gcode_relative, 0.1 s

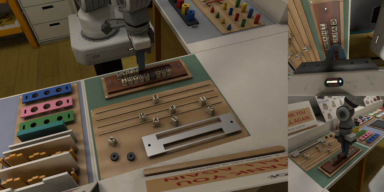R 365 99 863, 0 0 -100, -100 0 0, 14. Camera 922 -12 1349, -64 13 -75, 27 96 -6

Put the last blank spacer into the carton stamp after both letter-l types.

G91 G1 X0.1 Y0.5 Z-2.1 A0.0 B0.0 C0.0 S0.0
